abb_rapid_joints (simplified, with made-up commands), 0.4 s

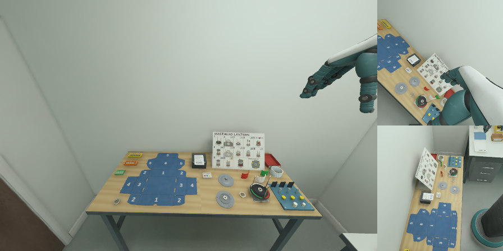R joints 31 139 106 137 -73 11, 292 -413 1513, 0 0 -100, 100 0 0, 96, tips 15 -12 123, 21 106 124, 4 106 125, -13 107 122, -28 104 102. Torso joints 460. Base. Head -12 27. Camera 75 -22 1593, 87 -18 -45, -21 -98 0
MoveAbsJ [31.4,138.7,105.8,136.6,-72.8,10.7], v10, fine, tool0;
g_MoveTo 96.0;
Set_thumb [14.9,-12.0,123.1];
Set_index [21.1,105.6,124.2];
Set_middle [3.9,106.3,125.3];
Set_ring [-12.6,106.7,121.6];
Set_little [-28.2,104.3,102.2];
Set_torso [460.3];
Set_base [0.0,0.0,0.0];
Set_head [-12.0,27.0];

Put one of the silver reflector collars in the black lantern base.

MoveAbsJ [31.3,139.0,105.7,136.9,-72.7,10.6], v300, fine, tool0;
Set_base [18.8,-16.7,9.7];
